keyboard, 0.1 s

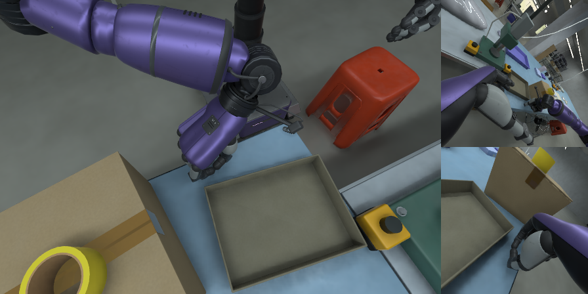R -36 651 243, 0 100 0, -82 0 -57, 0, tips 29 69 196, 32 93 198, 12 76 116, -17 71 104, -37 71 94. L 412 336 593, -94 17 -30, -34 -35 87, 168, tips 26 18 216, 37 -182 218, 7 -183 219, -22 -184 213, -49 -181 180. Camera 669, -2 90 44, 100 2 0

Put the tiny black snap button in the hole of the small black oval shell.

R> d10 r7 w6 q1 middle 0 1 -1
